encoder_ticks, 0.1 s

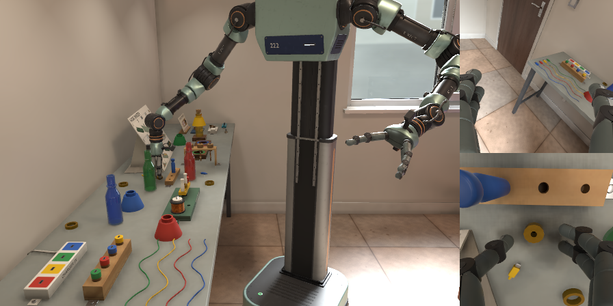R joints -12 41 64 47 -60 -53, 288 -563 33, -1 -2 -100, 83 56 -2, 55, tips 0 -37 146, 12 35 147, -12 35 147. L joints -37 59 105 16 14 142, 467 382 301, 88 -37 -29, -28 -91 32, 126, tips 0 75 145, 12 -74 147, -12 -74 147. Torso joints 917. Base. Camera 1412 555 577, -80 -52 -28, -54 84 -2
1917,2519,2772,2587,1366,1440,55,0,-37,146,12,35,147,-12,35,147,1626,2722,3239,2225,2208,3660,126,0,75,145,12,-74,147,-12,-74,147,917,0,0,2048

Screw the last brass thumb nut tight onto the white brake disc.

1915,2519,2774,2587,1366,1442,49,0,-32,146,12,30,147,-12,30,147,1626,2722,3239,2224,2208,3661,126,0,75,145,12,-74,147,-12,-74,147,917,0,0,2048
